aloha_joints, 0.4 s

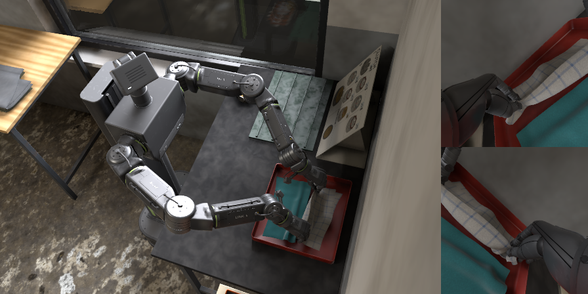R joints 92 26 -108 67 66 -45 53, 702 -141 51, 5 0 -100, 100 7 5, 0, tips 14 36 105, 18 45 106, 3 39 106, -11 38 102, -23 40 92. L joints 92 10 -109 60 63 -54 69, 700 45 52, 5 0 -100, -100 -7 -5, 0, tips 14 -36 103, 19 -44 106, 3 -38 105, -11 -38 102, -23 -40 92. Torso joints 637. Base. Camera 851 -691 1422, -34 47 -81, 90 42 -14
[1.603, 0.182, -1.908, 1.039, 1.098, -0.937, 1.203, 0.00, 0.014, -0.036, 0.103, 0.019, -0.044, 0.106, 0.003, -0.038, 0.105, -0.011, -0.038, 0.102, -0.023, -0.040, 0.092, 1.602, 0.451, -1.886, 1.172, 1.153, -0.791, 0.925, 0.00, 0.014, 0.036, 0.105, 0.018, 0.045, 0.106, 0.003, 0.039, 0.106, -0.011, 0.038, 0.102, -0.023, 0.040, 0.092, 0.637, 0.000, 0.000, 0.000]

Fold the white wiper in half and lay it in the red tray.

[1.610, 0.160, -1.882, 0.970, 1.138, -0.941, 1.130, 0.00, 0.019, -0.072, 0.077, 0.014, -0.017, 0.091, 0.005, -0.027, 0.098, -0.011, -0.039, 0.102, -0.023, -0.040, 0.092, 1.614, 0.425, -1.864, 1.112, 1.205, -0.806, 0.857, 0.00, 0.020, 0.079, 0.076, 0.015, 0.019, 0.092, 0.005, 0.026, 0.098, -0.011, 0.039, 0.102, -0.023, 0.040, 0.092, 0.637, 0.000, 0.000, 0.000]
